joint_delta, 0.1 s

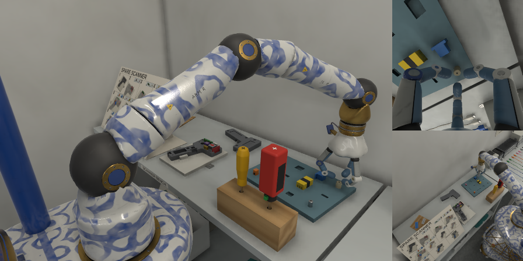R joints 2 60 -31 63 30 65 32, 634 -177 840, 1 1 -100, 42 -91 -1, 26, tips 0 -21 133, 18 10 133, -18 10 133. Torso joints 498. Base. Camera -70 -424 1303, 57 71 -42, 77 -64 -5

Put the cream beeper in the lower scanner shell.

R492506485500516502494498t500502500i499499500m502499500 T499 B500500500
